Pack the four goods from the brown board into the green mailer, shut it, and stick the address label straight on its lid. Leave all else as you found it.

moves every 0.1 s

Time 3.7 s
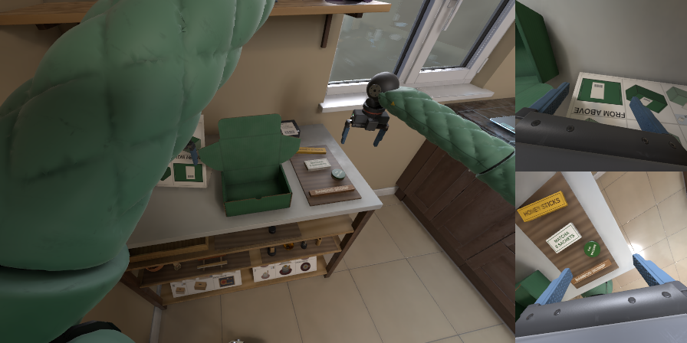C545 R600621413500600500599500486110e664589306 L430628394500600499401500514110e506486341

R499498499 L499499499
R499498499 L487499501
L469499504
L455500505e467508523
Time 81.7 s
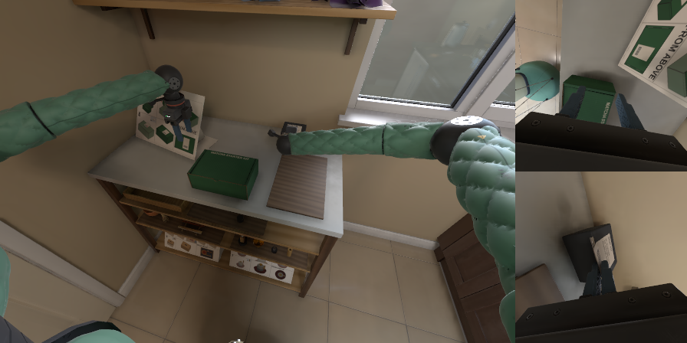C545 R546645466525539589510408537000e622569344 L431619422500600500528500596056e344566329

hold
hold
hold
hold
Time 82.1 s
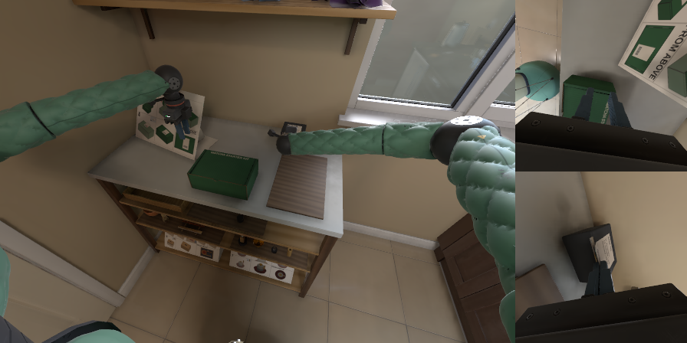C545 R546645465525539589510408537000e622569344 L431619422500600500528500596028e344566328

R500497498
R500491497
R499484495
R499477492
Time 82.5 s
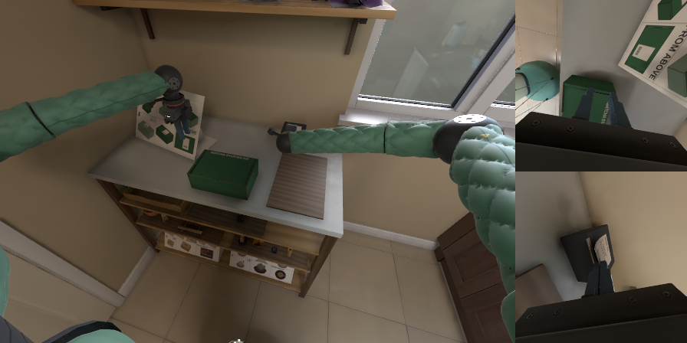C545 R546642465524539589510408537000e623567344 L431619422500600500528500596028e344566328

R499473491e499489502
R498472490e499487502
R497472487e499488502
R494472480
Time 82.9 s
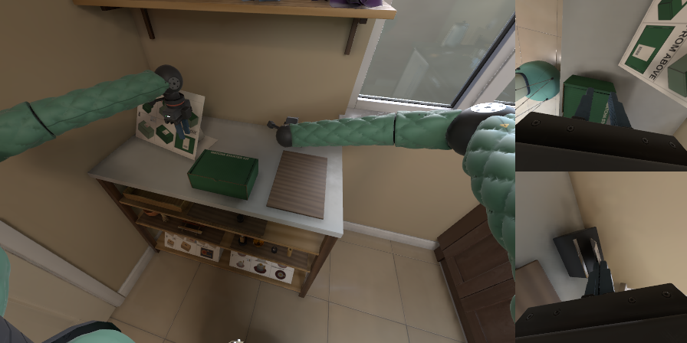C545 R544631460524539589510408537000e627559343 L431618422500600500528500596028e344566329

R488471474
R476480469502500500500 L501498499
R464488466504500499500e480503510
R458496465504500499500e471506514
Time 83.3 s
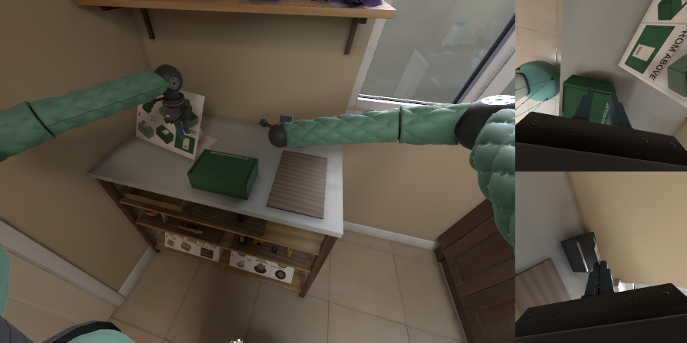C545 R534622448524536590510407535000e626556344 L430618422500600500528500596028e344567329

R457498465504501499500e469510514
R458499466504500499500e470511513
R458498466504500499500e468510513
R459498466504500499500e464513513
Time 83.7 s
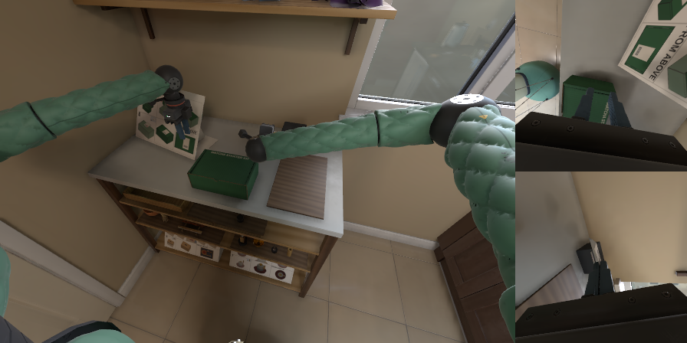C545 R516622433525531592508405530000e615558349 L431619422500600500528500596028e345566329

R457498465504500499500e464513512 L503497498
R457498464504500499500e460513512 L511500497501500500500
R458498465504500499500e459512511 L523502496
R459501465504500499500e457513510 L537504495501500500500
